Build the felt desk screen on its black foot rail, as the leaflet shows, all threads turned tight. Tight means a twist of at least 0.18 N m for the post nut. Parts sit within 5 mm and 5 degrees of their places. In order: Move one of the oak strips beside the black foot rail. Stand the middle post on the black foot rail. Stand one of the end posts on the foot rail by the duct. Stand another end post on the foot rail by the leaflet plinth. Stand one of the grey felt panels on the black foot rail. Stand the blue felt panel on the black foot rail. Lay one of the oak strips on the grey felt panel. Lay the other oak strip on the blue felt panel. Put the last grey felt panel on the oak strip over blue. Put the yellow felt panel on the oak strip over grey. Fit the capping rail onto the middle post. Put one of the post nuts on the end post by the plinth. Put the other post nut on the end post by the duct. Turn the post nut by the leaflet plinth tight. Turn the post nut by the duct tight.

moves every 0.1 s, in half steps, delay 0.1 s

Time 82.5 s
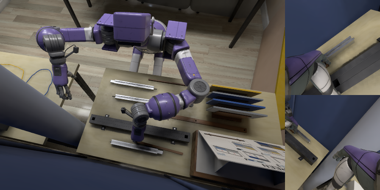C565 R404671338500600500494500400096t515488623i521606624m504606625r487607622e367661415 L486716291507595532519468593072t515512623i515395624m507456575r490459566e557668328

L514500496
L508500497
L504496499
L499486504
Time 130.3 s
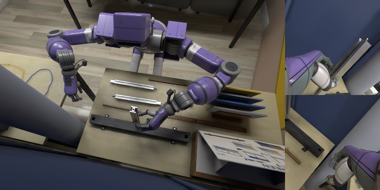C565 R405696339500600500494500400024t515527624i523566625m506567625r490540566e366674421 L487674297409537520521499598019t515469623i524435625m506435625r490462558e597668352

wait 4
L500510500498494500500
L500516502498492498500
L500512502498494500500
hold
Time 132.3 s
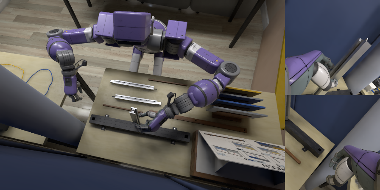C565 R405696339500600500494500400024t515527624i523566625m506567625r490540566e366674422 L487676296411538524526500597019t515469623i524435625m506435625r490462558e597669352

L500500502500496500500
L501498504498492500500
L503498504498490502500
L503498504500490502500
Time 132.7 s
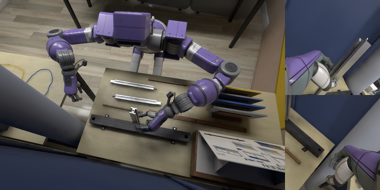C565 R405696339500600500494500400024t515527624i523566625m506567625r490540566e366674422 L487676296410538521523500597019t515469623i524435625m506435625r490462558e597668352

L500502502500492500500
L500508502500494500500
L500520502
L500530500
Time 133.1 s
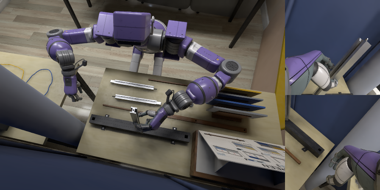C565 R405696339500600500494500400024t515527624i523566625m506567625r490540566e366674422 L487677297409537516518501598019t515469623i524435625m506435625r490462558e598667353

L500534500
L500532500
L500520500
L500508500
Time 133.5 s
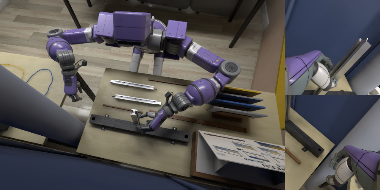C565 R405696339500600500494500400024t515527624i523566625m506567625r490540566e366674422 L487684297409537516517501599019t515469623i524435625m506435625r490462558e598670353

hold
hold
L502500500t501491497i500504499m500505498
Lt499500500i500501500m500501500
Lt500501500i500499500m500499500
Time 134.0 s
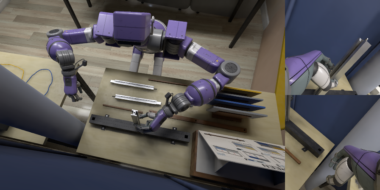C565 R405696339500600500494500400024t515527624i523566625m506567625r490540566e366674422 L487685297409537516517501599019t515470623i524435625m507435625r490462558e598670354

Lt500501500i500498500m500498500
L502500500t500501500i500497500m500497500
L506498499t500502500i500497500m500497500
L523490495t500509500i500492500m500492500r500499503
L545480492498500498500t500509500r500499505
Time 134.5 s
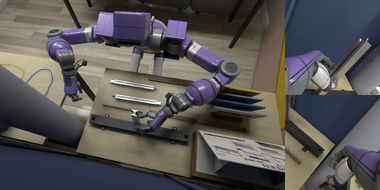C565 R405696339500600500494500400024t515527624i523566625m506567625r490540566e366674422 L488684297409537516517500599025t515472624i524432625m507432625r490462558e599670354

L563474491496500486500r500499506
L572474496492502475500t500504500r500499505
L581476503491504465500
L586480508491506463500
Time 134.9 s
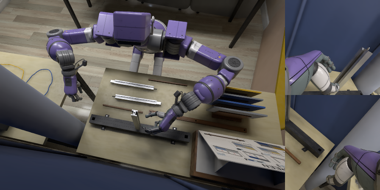C565 R405696339500600500494500400024t515527624i523566625m506567625r490540566e366674422 L500680295412546515518502598040t514480624i524425625m507425625r490461564e603669360

L590482510491506461500
L588484512491504461500
L588484512491504461500
L588484510491506463500
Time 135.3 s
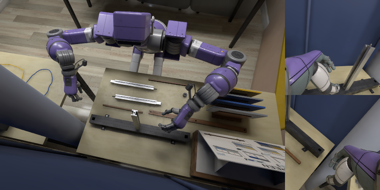C565 R405696339500600500494500400024t515527624i523566625m506567625r490540566e366674422 L519677297429569513522503598041t514482624i524425625m507425625r490460566e608667368

L588486510491506461500
L587488512491506461500
L587488512491504461500
L587488512491504463500
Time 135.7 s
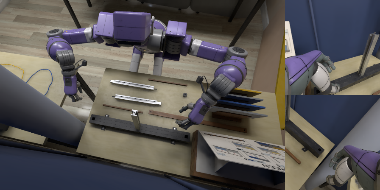C565 R405696339500600500494500400024t515527624i523566625m506567625r490540566e366674422 L539675300452587510526504596041t514482624i524425625m507425625r490460566e610666373

L587488512491506463500
L587488514491506461500
L583490513493504463500
L578490511493504465500
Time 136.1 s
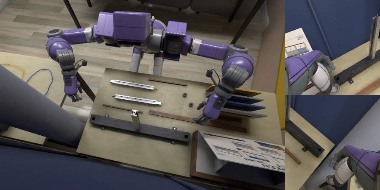C565 R405696339500600500494500400024t515527624i523566625m506567625r490540566e366674422 L558673302477597505531503595041t514482624i524425625m507425625r490460566e612666377

L564492509494504471500
L546494508495502478500
L523498503
L508500501499500496500
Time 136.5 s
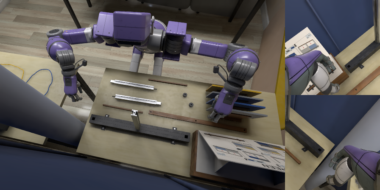C565 R405696339500600500494500400024t515527624i523566625m506567625r490540566e366674422 L573671304498600500533500594041t514482624i524425625m507425625r490460566e613666379

hold
hold
L498498500
R500494500 L498494500
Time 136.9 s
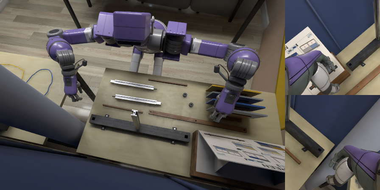C565 R405696339500600500494500400024t515527624i523566625m506567625r490540566e366674422 L574671304500600500533500594041t514482624i524425625m507425625r490460566e613666379

R500486500e501500496 L500486500e500492498
R500476500498500500500e501492496 L500476500e500480502
R500468502e504480499 L500468502e501468504
R500462502e504472497 L500460502498500500500e500462502
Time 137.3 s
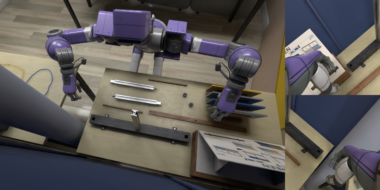C565 R405692339500600499494499400024t515527624i523566625m506567625r490540566e366673421 L574667304500600500533500594041t514482624i524425625m507425625r490460566e612664379

R500456500e505474491 L500454500e497464496
R500456500e505476491 L500458500e497468494
R500464500e503476495 L500466500e497470496
R500470500e504476497 L500470500e498472498
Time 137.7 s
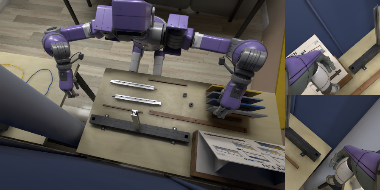C565 R405683339500600499494499400024t515527624i523566625m506567625r490540566e367667420 L574658305499600499533501594041t514482624i524425625m507425625r490460566e612656379

R500472500e504476499 L500472500e500472500
R500468500e504474497 L500468500e498468500
R500468500e504472499 L500468500e498468500
R500466500e504472499 L500466500e498468498
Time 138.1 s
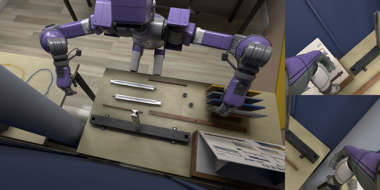C565 R405676339500600499494499400024t515527624i523566625m506567625r490540566e368662419 L574651305500600499533501594041t514482624i524425625m507425625r490460566e612650378

R500462500e504468497 L500462500e497464496
R500464498e504468497 L500462500e498464498
R500466498e504470497 L500464500e498466498
R500464500e504470499 L500466500e498466498
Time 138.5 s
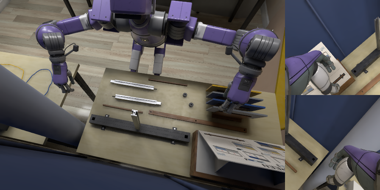C565 R405669339500600499494499400024t515527624i523566625m506567625r490540566e369656419 L574643305499600499533501594041t514482624i524425625m507425625r490460566e611643378

R500458500e504464499 L500458500e498462498
R500454500e504460497 L500454500e497458496
R500454500e503462495 L500454498e495460495
R500456500e503466495 L500458498e495464495
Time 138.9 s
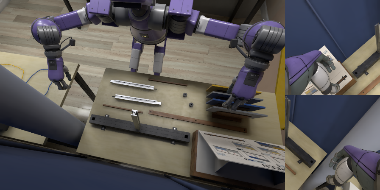C565 R405659339500600499494499400024t515527624i523566625m506567625r490540566e369648419 L574634305500600499533501594041t514482624i524425625m507425625r490460566e611635378

R500460500e504468497 L500460500e497466496
R500458500e504464497 L500458500e497464496
R500458500e504464499 L500458500e498462498
R500456500e504462499 L500454500e497460496
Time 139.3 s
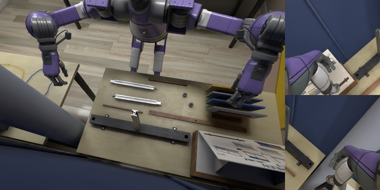C565 R405650339500600499494499400024t515527624i523566625m506567625r490540566e370641418 L574625305500600499533501594041t514482624i524425625m507425625r490460566e610627376

R500456500e504460501 L500456500e498460498
R500452500e504456501 L498454500e498458498
R500452500e504456499 L500452500e496456499
R500454500e504458501 L500454500e498458500
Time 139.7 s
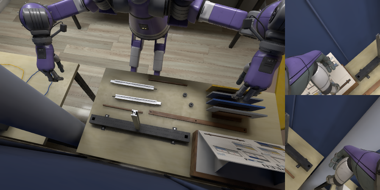C565 R405640339500600499494499400024t515527624i523566625m506567625r490540566e371632418 L574616305499600499533501594041t514482624i524425625m507425625r490460566e609618376

R500456500e506460501 L500456500e496460501
R500456500e506458501 L500456500e496458501
R500458500e506460503 L500458500e496460503
R500466500e507462507 L500466500e499460506
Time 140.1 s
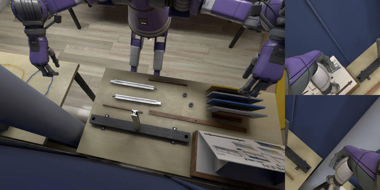C565 R405631339500600499494499400024t515527624i523566625m506567625r490540566e372623418 L574606305499600499533501594041t514482624i524425625m507425625r490460566e608609376

R500476500e506466511 L500476498e499464510
R502488500e505480505 L500488498e497480506
R500498498
L500500498502500500500
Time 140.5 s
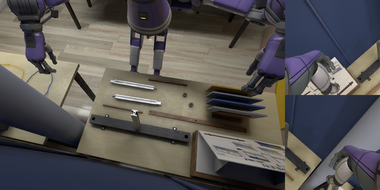C565 R405627339500600500494500400024t515527624i523566625m506567625r490540566e374617419 L574602304500600499533501594041t514482624i524425625m507425625r490460566e608602377

R500498500500500500500
hold
hold
R518514501t500498500i500502500m500501500
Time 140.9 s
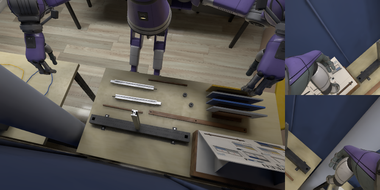C565 R405627339500600500494500400024t515527624i523566625m506567625r490540566e374617419 L574602304500600500533500594041t514482624i524425625m507425625r490460566e608602376

R538534501500502498500t500493500i500507500m500507500
R559556500
R569566501498502498500
R575570502495504497500
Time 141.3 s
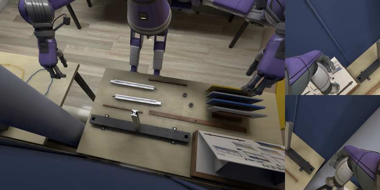C565 R414636339501600500493500400036t515521624i523572625m506573625r490540566e375620418 L574602304500600500533500594041t514482624i524425625m507425625r490460566e608602376

R575572502
R577574501497502496500
R579574501497504494500
R579574503
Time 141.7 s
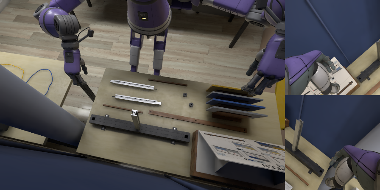C565 R430651339503600497490498400038t515520624i523573625m506574625r490540566e379630414 L574602304500600500533500594041t514482624i524425625m507425625r490460566e608602376

R579576503497502496500
R577574503495504497500
R575574502495504497500
R575576504497504496500
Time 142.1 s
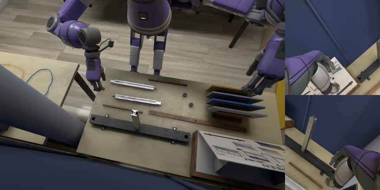C565 R447667340506600495487496401038t515520624i523573625m506574625r490540566e388642410 L574602304500600500533500594041t514482624i524425625m507425625r490460566e608602376

R575578504497502496500
R575576504497502496500
R575578504497504496500e554546498
R573576504495504497500e555542500
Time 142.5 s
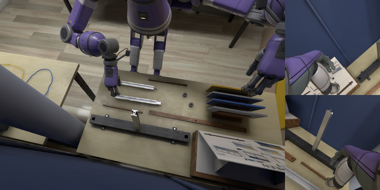C565 R463684340508599493485495401038t515520624i523573625m506574625r490540566e399655408 L574602304500600500533500594041t514482624i524425625m507425625r490460566e608602376

R573578504495504497500e559544504
R567580505497504496500e556542508
R557576502497504496500e548534511
R537566503497502496500e532524514
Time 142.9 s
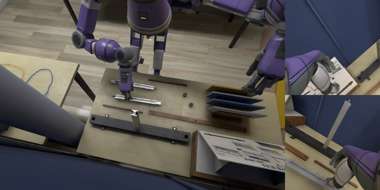C565 R478701341511599491482493402038t515520624i523573625m506574625r490540566e411664409 L574602304500600500533500594041t514482624i524425625m507425625r490460566e608602376

R516548502496502499500e516514514
R506528501
R502508500
hold
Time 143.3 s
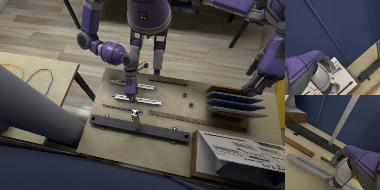C565 R482709341511599489481491402038t515520624i523573625m506574625r490540566e416667411 L574602304500600500533500594041t514482624i524425625m507425625r490460566e608602376

hold
R498514498502500498500
R498528498
R498538500
R500536500
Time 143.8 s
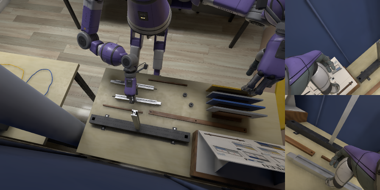C565 R481712341512599490481492402038t515520624i523573625m506574625r490540566e416668412 L574602304500600500533500594041t514482624i524425625m507425625r490460566e608602376

R500532500
R500524500
R500514500
hold
